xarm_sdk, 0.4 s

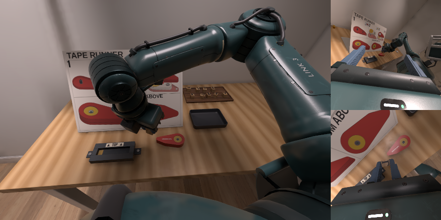R 353 -62 107, 24 -25 -94, -71 -71 0, 23. L 289 355 329, 40 -91 -11, -80 -41 43, 110. Base. Head -19 42. Camera 108 -28 394, 70 -25 -67, -33 -94 0
right.set_servo_cartesian([353.5, -61.6, 106.8, 179.8, -20.5, -45.1])
right.set_gripper_position(178)
left.set_servo_cartesian([288.5, 354.7, 328.6, 104.3, -63.3, 11.0])
left.set_gripper_position(850)
base.move(0.0, 0.0, 0.0)
head.move(-19.3, 41.7)

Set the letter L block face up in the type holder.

right.set_servo_cartesian([344.3, -14.1, 83.6, 179.5, -22.4, -82.4])
right.set_gripper_position(117)
left.set_servo_cartesian([288.6, 354.8, 328.3, 104.2, -63.3, 11.0])
base.move(-0.2, -0.2, 0.0)
